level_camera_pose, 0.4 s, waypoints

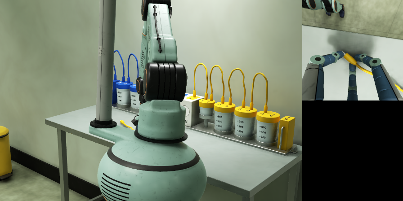R -12 659 1683, 2 100 -4, -44 5 90, 25, tips 0 -34 146, 12 7 147, -12 7 147. Base. Camera 676, 0 27 96, 100 0 0
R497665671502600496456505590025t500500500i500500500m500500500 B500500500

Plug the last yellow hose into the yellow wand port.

R497665671513596476457528586023t500501500i500501500m500501500
